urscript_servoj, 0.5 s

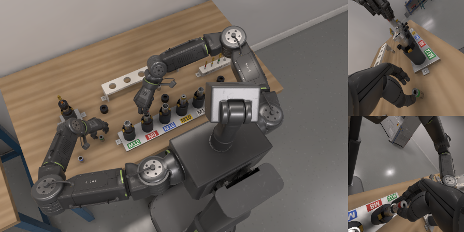R joints 99 16 -103 100 125 -50 -51, 383 93 188, 1 1 -100, -50 87 0, 13, tips 13 23 104, 20 48 105, 5 49 105, -9 36 47, -18 35 43. L joints 80 76 -105 105 117 -45 -65, 427 295 67, 0 0 -100, -26 97 0, 32, tips 13 -17 104, 20 -62 105, 6 -61 105, -9 -34 56, -18 -33 50. Torso joints 774. Base. Camera -158 322 1284, 38 -26 -89, -48 -88 5
servoj([1.7247, 0.2773, -1.8054, 1.7405, 2.1813, -0.8745, -0.8939]) # right
rq_move(214) # right
set_thumb([0.013, 0.023, 0.104]) # right
set_index([0.020, 0.048, 0.105]) # right
set_middle([0.005, 0.049, 0.105]) # right
set_ring([-0.009, 0.036, 0.047]) # right
set_little([-0.018, 0.035, 0.043]) # right
servoj([1.4026, 1.3348, -1.8264, 1.8336, 2.0475, -0.7885, -1.1403]) # left
rq_move(154) # left
set_thumb([0.013, -0.017, 0.104]) # left
set_index([0.020, -0.062, 0.105]) # left
set_middle([0.006, -0.061, 0.105]) # left
set_ring([-0.009, -0.034, 0.056]) # left
set_little([-0.018, -0.033, 0.050]) # left
set_torso([0.774])
set_base([0.000, 0.000, 0.0000])

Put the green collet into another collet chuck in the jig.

servoj([1.7050, 0.2850, -1.8185, 1.7606, 2.1468, -0.8353, -0.8948]) # right
rq_move(255) # right
set_thumb([0.013, 0.035, 0.101]) # right
set_index([0.018, 0.041, 0.102]) # right
set_middle([0.005, 0.042, 0.102]) # right
set_ring([-0.009, 0.035, 0.047]) # right
servoj([1.3311, 1.2961, -1.8344, 1.7841, 2.0649, -0.7259, -1.1997]) # left
rq_move(205) # left
set_thumb([0.013, -0.024, 0.104]) # left
set_index([0.020, -0.052, 0.105]) # left
set_middle([0.006, -0.051, 0.105]) # left
set_ring([-0.009, -0.034, 0.055]) # left
set_little([-0.018, -0.033, 0.049]) # left
set_base([0.000, 0.000, 0.0001])
